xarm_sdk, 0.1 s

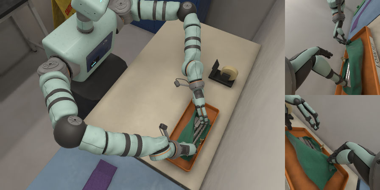R 673 -146 60, 1 37 -93, 93 34 14, 0, tips 9 41 104, 17 37 104, 1 43 108. L 657 -2 88, 43 -25 -87, -51 73 -46, 81, tips 13 9 104, 18 -87 105, 3 -88 106. Base. Camera 654 -457 883, -28 44 -85, 85 52 -1
right.set_servo_cartesian([673.5, -146.0, 60.0, 171.2, -19.9, 112.9])
right.set_gripper_position(0)
right.move_thumb(9.3, 41.2, 103.8)
right.move_index(17.0, 37.0, 103.5)
right.move_middle(0.6, 43.3, 107.7)
left.set_servo_cartesian([657.0, -2.1, 88.3, -152.0, 10.7, -139.4])
left.set_gripper_position(850)
left.move_thumb(12.8, 9.5, 103.6)
left.move_index(17.7, -86.7, 105.1)
left.move_middle(3.3, -88.2, 105.6)
base.move(0.0, 0.0, 0.0)

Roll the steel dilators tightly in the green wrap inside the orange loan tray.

right.set_servo_cartesian([673.1, -146.2, 60.4, 171.1, -19.9, 112.9])
right.move_thumb(14.4, 56.2, 97.8)
right.move_index(16.2, 28.2, 99.1)
right.move_middle(3.9, 32.2, 101.7)
left.set_servo_cartesian([654.9, -0.5, 88.6, -153.3, 10.0, -136.8])
left.set_gripper_position(673)
left.move_thumb(12.8, -2.3, 104.7)
left.move_index(17.7, -75.8, 105.7)
left.move_middle(3.3, -76.9, 105.6)
base.move(0.0, -0.1, 0.0)
